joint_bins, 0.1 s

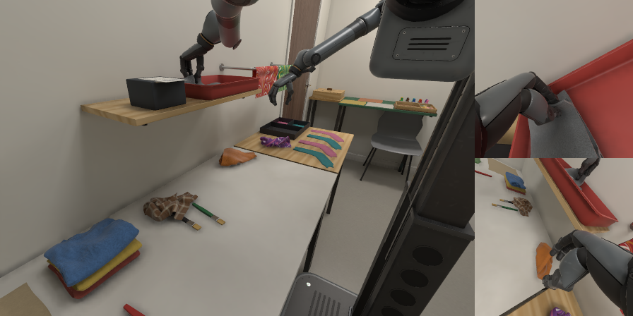R joints 37 102 -68 127 81 -21 0, 472 -315 1119, -1 -1 -100, 77 64 -1, 45, tips 17 16 124, 26 77 125, 6 78 124, -15 78 121. L joints 87 28 -89 71 54 -67 86, 738 2 1229, 6 1 -100, -97 -22 -6, 1, tips 16 -36 124, 24 -54 125, 6 -52 126, -13 -48 121. Torso joints 905. Base. Camera 113 689 1317, 46 -77 -43, -85 -52 2

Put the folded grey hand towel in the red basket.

128 128 128 128 128 128 128 119 128 128 128 128 128 128 128 128 128 128 128 128 128 129 127 130 123 129 131 0 128 128 128 128 128 128 128 128 128 128 128 128 128 128 128 128
